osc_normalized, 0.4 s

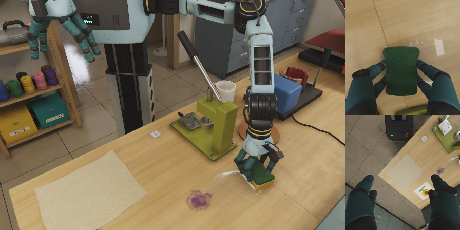R 472 52 388, 0 0 -100, 0 100 0, 112, tips 19 -66 131, 19 66 131, -19 66 131, -19 -66 131. L 455 549 21, 15 9 -98, 48 -88 -1, 48, tips 19 31 132, 19 -33 132, -19 -34 131, -19 31 131. Camera 971 366 620, -78 -11 -62, -13 99 -1

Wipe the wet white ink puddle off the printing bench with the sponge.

[0.000, 0.001, 0.000, 0.000, 0.000, 0.000, -1.00, 0.000, 0.000, 0.000, 0.000, 0.000, 0.000, 0.000, 0.000, 0.000, 0.000, 0.000, 0.000, 0.019, -0.088, 0.001, 0.000, 0.000, 0.000, 0.41, 0.000, 0.000, 0.000, 0.000, 0.000, 0.000, 0.000, 0.000, 0.000, 0.000, 0.000, 0.000]
